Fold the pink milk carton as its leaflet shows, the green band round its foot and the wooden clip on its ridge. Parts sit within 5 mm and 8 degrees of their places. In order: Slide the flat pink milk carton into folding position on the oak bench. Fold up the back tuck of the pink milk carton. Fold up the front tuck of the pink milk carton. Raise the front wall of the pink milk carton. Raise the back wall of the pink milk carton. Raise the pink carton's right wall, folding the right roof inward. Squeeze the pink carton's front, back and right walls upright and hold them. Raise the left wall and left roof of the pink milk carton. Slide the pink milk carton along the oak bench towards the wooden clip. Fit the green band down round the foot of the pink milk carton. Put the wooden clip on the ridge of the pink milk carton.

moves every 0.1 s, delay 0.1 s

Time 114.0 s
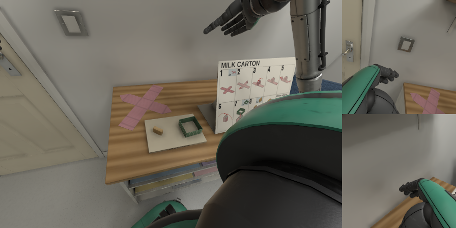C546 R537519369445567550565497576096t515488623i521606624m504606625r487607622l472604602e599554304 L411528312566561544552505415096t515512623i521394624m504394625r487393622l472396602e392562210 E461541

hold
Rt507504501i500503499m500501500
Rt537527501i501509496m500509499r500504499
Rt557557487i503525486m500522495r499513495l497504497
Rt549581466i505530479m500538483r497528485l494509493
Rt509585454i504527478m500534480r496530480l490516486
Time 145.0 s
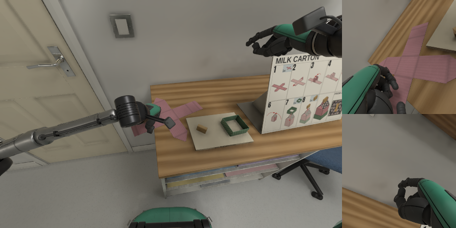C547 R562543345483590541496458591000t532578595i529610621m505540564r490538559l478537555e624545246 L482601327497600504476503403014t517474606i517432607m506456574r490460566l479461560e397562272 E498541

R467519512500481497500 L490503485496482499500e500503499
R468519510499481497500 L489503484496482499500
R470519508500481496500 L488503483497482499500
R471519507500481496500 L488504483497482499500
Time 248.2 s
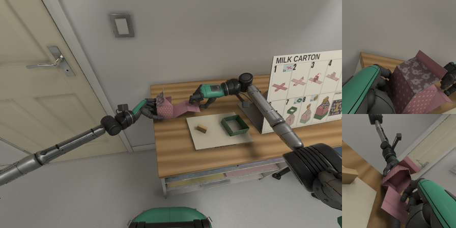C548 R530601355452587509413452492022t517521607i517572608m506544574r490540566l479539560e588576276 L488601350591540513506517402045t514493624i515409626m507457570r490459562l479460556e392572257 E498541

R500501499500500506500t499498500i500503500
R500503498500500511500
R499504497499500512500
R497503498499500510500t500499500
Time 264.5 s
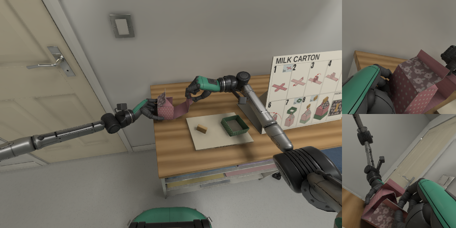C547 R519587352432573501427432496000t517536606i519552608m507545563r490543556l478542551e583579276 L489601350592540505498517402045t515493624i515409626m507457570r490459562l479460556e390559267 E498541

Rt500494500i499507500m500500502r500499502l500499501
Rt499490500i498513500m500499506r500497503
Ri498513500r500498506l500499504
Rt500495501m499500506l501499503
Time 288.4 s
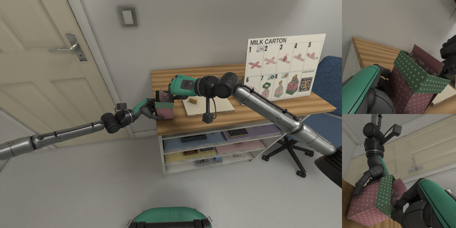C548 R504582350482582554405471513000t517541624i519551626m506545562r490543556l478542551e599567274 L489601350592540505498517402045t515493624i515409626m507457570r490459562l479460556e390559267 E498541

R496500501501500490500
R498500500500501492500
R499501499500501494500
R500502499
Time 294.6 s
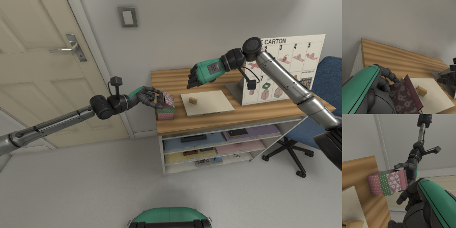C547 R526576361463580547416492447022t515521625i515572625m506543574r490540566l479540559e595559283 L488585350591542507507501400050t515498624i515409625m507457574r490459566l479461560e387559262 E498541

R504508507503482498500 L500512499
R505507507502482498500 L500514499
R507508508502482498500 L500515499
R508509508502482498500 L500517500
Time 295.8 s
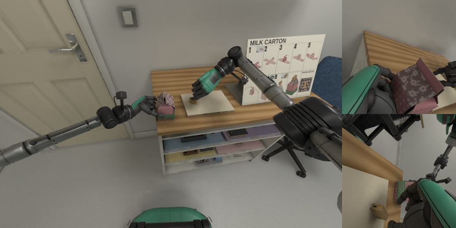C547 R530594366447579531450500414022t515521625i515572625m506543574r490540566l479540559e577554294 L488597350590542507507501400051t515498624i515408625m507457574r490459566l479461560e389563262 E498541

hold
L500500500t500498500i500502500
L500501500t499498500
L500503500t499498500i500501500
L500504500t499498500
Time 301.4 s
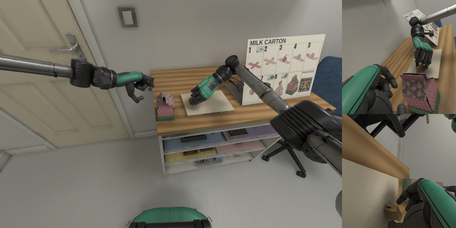C547 R531602367448579533447500415022t515521625i515572625m506543574r490540566l479540559e577557293 L477577348538592508431534436020t517477606i517429607m506457574r490460566l478461560e397500273 E498541

L509495502510511512500
L511495502510511512500
L512495502510511512500
L511495501511511512500
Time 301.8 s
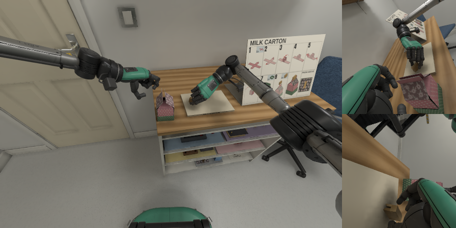C547 R531602367448579533447500415022t515521625i515572625m506543574r490540566l479540559e577557293 L481575349524596517417529453020t517477606i517429607m506457574r490460566l478461560e404495274 E498541

L511496501511511512500
L511496501510511512500
L511496502510511512500
L511496502510510512500
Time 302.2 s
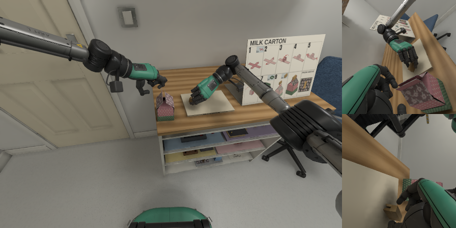C547 R531602367448579533447500415022t515521625i515572625m506543574r490540566l479540559e577557293 L485574350510595529406519471020t517477606i517429607m506457574r490460566l478461560e411490276 E498541

L510496502510510511500
L510497501510510511500
L511499501510510511500
L513501501509509510500e518495504
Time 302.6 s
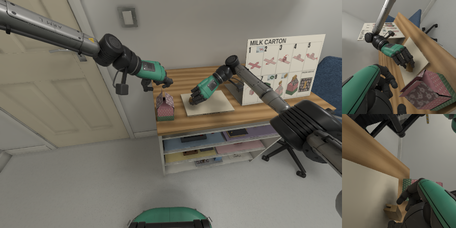C547 R531602367448579533447500415022t515521625i515572625m506543574r490540566l479540559e577557293 L489573351500591542401506487020t517477606i517429607m506457574r490460566l478461560e418485277 E498541

L514504502506506507500
L512507501502503503500
L507505500501501501500
L503502500
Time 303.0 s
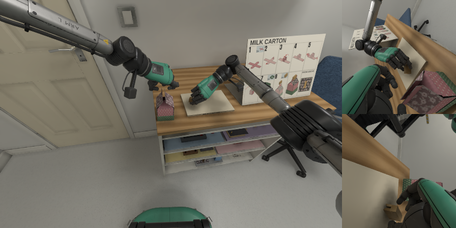C548 R531602367448579533447500415022t515521625i515572625m506543574r490540566l479540559e577557293 L493575352497588547400500493020t517477606i517429607m506457574r490460566l478461560e423485278 E498541

hold
hold
Rt500504500i500497500 L501504498t500498500i500502500
Rt500506500i500495500 L502509497499501500500m500500499r500500499l501500499
Rt500506500 L502513497m500499500
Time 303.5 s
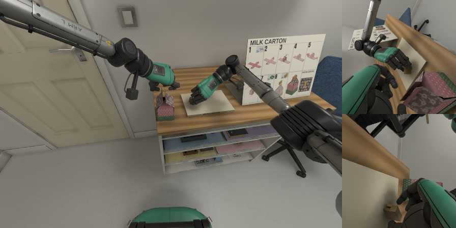C548 R531602367448579533447500415019t515523625i515571625m506543574r490540566l479540559e577557293 L494576352497588547400500493018t517477606i517430607m506457574r490460566l478461560e424486279 E498541

Rt500505500i500495500 L502514498t500496500i500504500m500499500
Rt500505500i500495500 L501512499i500504500m500500501
Rt500504500i500495500 L501508499t500497500l500500501
Rt500504500i500495500 L500504500t500501500i500501500
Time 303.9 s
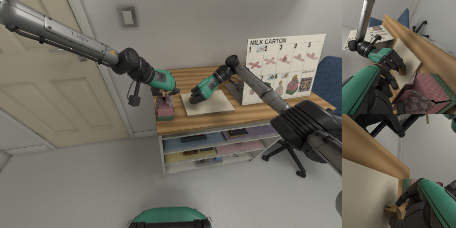C548 R531602367448579533447500415009t515530625i516564626m506543574r490540566l479540559e577557293 L494581351497588547400500494013t517473606i517434607m506456575r490460566l479461559e424488281 E498541

Rt499505500i500495500 Lt500499499i500503499m500500498r500500499l500500499
Rt499505500i500495500 Lt500499500i500500501m500500499r500500501l500501500
Rt500503500 Lt500498500i500502500m500500499r500500499l500500499
Rt501505498i501494498r500500499 Lm500500501r500500501l500500501
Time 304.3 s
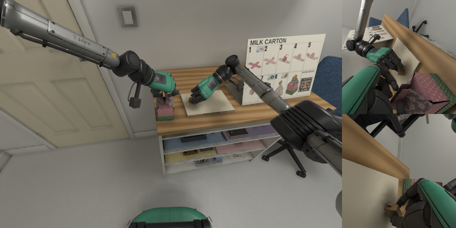C548 R531602367448579533447500415003t515534625i515560626m506543574r490540566l479540559e577557293 L494582351497588547400500494011t517472606i517435608m506456573r490460566l479461559e424489282 E498541

Rt502510496i502490496m500500497r500500497l500500498 Lt501496500i501505500
Rt501513495i502487495
Rm500500497r500500497l501500497 Lt500496500i500505500
Rt501513496m500500497r500500497 Li500505500
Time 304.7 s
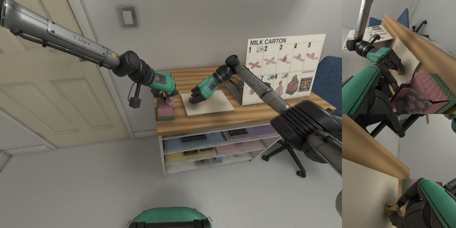C548 R531602367448579533447500415002t515535624i516559625m506544572r490540564l479540557e577557293 L494582351497588547400500494005t518468606i518439608m506457574r490460566l478461560e424489282 E498541

Rm500500497r500500497l501501498 Lt500498500i501505500
Rm500500497r500500497l500500498 Lt500498500i501505500
Lt500497500i500505500
Rm500500497r500501497l500500498 Lt500497500i500504500
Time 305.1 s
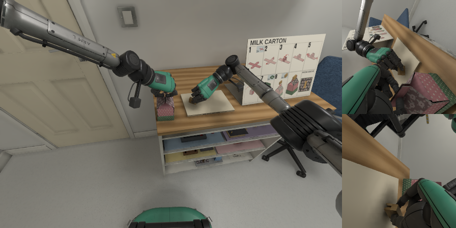C548 R531602367448579533447500415002t515535624i516559625m506544568r490540560l479540554e577557293 L494582351497588547400500494000t518465606i519445608m506457574r490460566l478461560e424489282 E498541

Lt500496500
Rm500500497r500501498l500501498 Lt500500499i500502499l500500499
Lt501498498i501504497m500500498r500500498l500500498
Rt502513496m500501497r499501499l500501499 Lt501495496i502506495m500500497r500500497l501500497
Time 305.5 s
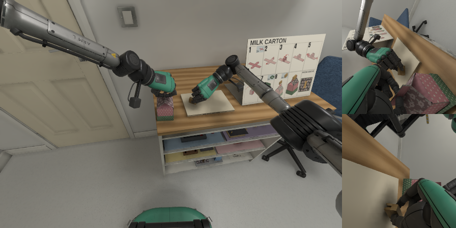C548 R531602367448579533447500415002t515535624i516559625m507544565r490541557l479541552e577557293 L494582351497588547400500494000t517464606i519448608m506457574r490460566l478461559e424489282 E498541

Li501505496m500500497r500500497l501499497
Lt500494497i500506497m500500497r500500497
Rr500501499 Lt500494498m500500497r500500497l501499498
Li501506497m500500497r500500497l500500498
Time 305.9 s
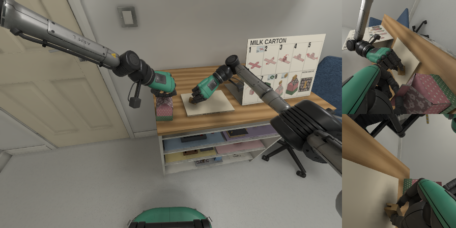C548 R531602367448579533447500415002t515535624i516559625m507545563r490542557l478541551e577557293 L494582351497588547400500494000t518463605i519449607m507456570r490460562l479460556e424489282 E498541

Lm500500497r500500497l500500498
Lm500500497l500500498
Lm500500497r500499497l500499498
R500495500
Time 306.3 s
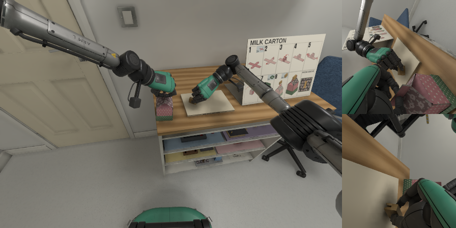C548 R531602367448579533447500415002t515535624i516559625m507545563r490542556l478541551e577557293 L494582351497588547400500494000t517463606i519449608m507456566r490460559l479460553e424489282 E498541

R500489500 Lt501495498i501505498m500500498l500500499
R500479499 Lt500498499i500502499m500500501r500501501l500501500
R500470499 Lt500501500i500499500l500501501
R500460499 Lt500502500i500498500
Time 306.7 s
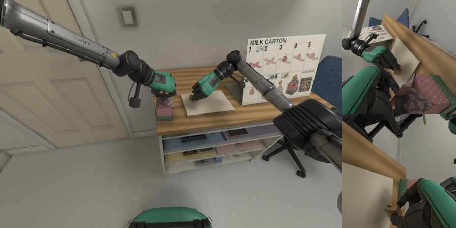C548 R531594366448579533447500415002t515535624i516559625m507545563r490542556l478541551e579555293 L494582351497588547400500494000t517463606i519448608m507456565r490460558l478460553e424489282 E498541

R499455499500501500500 L500499499t500502500i500498500
R495461497500504500500 L500495499t500503500i500498499
R489470495500509500500 L499490500
R484481491500514500500e520506489 L496484500t500507500i499490500m500500503r500500502l501500502
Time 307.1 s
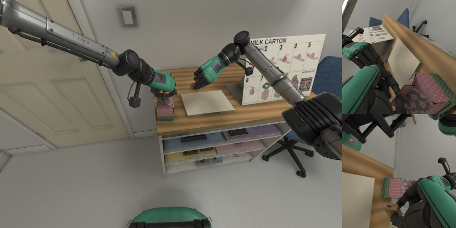C548 R528578366450579536442500419002t515535624i516559625m507545563r490542556l478541551e583552292 L494580351497588547400500494000t517466606i519446607m507456566r490460559l478460553e424488281 E498541

R481486489500517501500e522508486 L490479499t499512500i498485500m500500505r500500504l500500503
R481489488500518501500 L479477497t499513500i498484500m500500506r500501503l500500503e479493485
R481489488500518501500 L468479496500500499500t500501500i499497500m500500505r500500502l500500503e465500482
R482489489500518501500 L461484492499498495500t500502500i499497500r500500502e453509479
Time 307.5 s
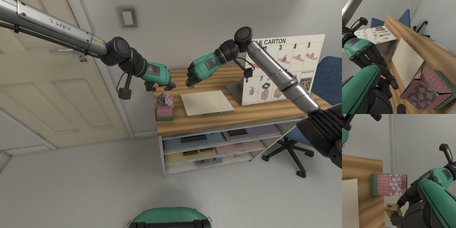C547 R521573362461579547423500436002t515535624i516559625m507545563r490542556l478541551e591555287 L486572350498588547400501494020t517478606i517430607m507457572r490461562l478460557e415485275 E498541

R484489489500518501500 L460488488499496491500t499506501i499493500r500500502e447516475
R486489488500518500500 L462492484499494488500t498513508i498486506r500500502l500500502e444524471
R488489487500518500500 L464495482499493486500t498512512i498486511r500500502e444533467
R490489487500518501500 L464496481499493485500t499508508e447540462
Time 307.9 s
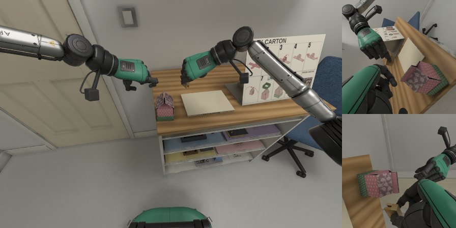C547 R515568357475579556409501458002t515535624i516559625m507545563r490542556l478541551e596556283 L471568344509588546402517486036t515488614i515418614m507456574r490461565l478460559e392495263 E498541

R491490487500518501500 L463497480499493484500t499503503i500497504r500499501l501501501e452546457
R492489487500518500500 L463496480499493484500e458551452
R492489487500517500500 L466496481499493485500t501500500e467555452
R485493487500514501500 L473498486499494489500t501500500e479547462
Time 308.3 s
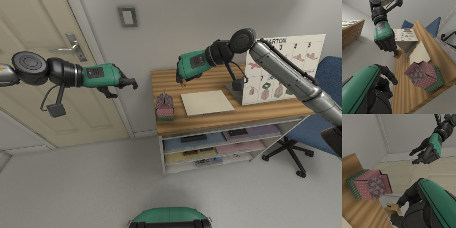C547 R512564352490579561401500483002t515535624i516559625m507545563r490542556l478541551e600554281 L456566336524585547411538476041t515491617i515414618m507456574r491460566l479461560e375516244 E498541

R476497490500511501500 L482499491499496493500e489533474
R466503493 L491499496500498496500
R462509496
R469512497500500500500
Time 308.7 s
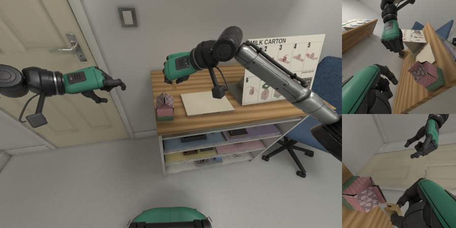C548 R500565349495579561400500493002t515535624i516559625m507545563r490542556l478541551e593555286 L451566334528583548415544473041t515491617i515414618m507456574r491460566l479461560e372525236 E498541

R481512498
R492508499
R498503499
hold
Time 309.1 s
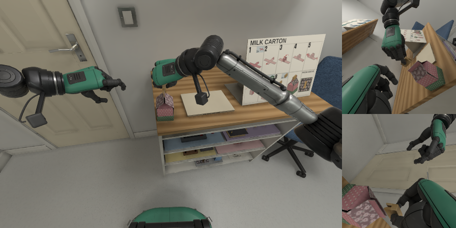C547 R494568349495579561400500493002t515535624i516559625m507545563r490542556l478541551e589557287 L451566334528583548414544473041t515491617i515414618m507456574r491460566l479461560e372525237 E498541

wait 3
R500500500
R500503500
R499505499
R500506499
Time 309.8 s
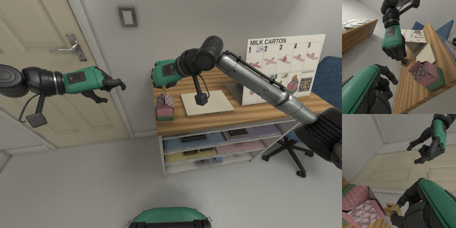C548 R494569349495579561400500493002t515535624i516559625m507545563r490542556l478541551e589557287 L451566334528583548414544473041t515491617i515414618m507456574r491460566l479461560e372525237 E498541

R500505499
R500505500
R500505500
R500505500
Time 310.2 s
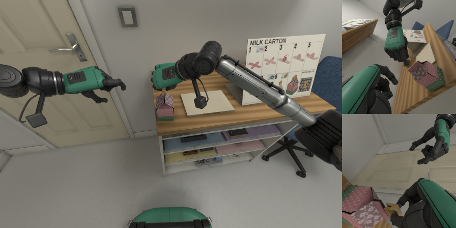C548 R494572349495579562400500493002t515535624i516559625m507545563r490542556l478541551e590558286 L451566334528583548414544473041t515491617i515414618m507456574r491460566l479461560e372525237 E498541

R500504500
R500504500
R500504500
R500503499
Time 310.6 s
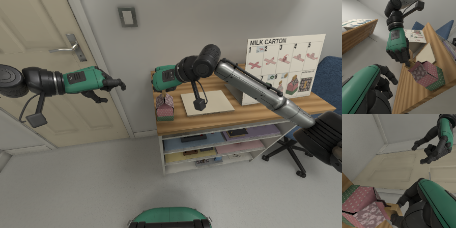C548 R494574349495579561400500493002t515535624i516559625m507545563r490542556l478541551e590559286 L451566334528583548414544473041t515491617i515414618m507456574r491460566l479461560e372525237 E498541

R500503499
R500503500
R500503500
R500503500
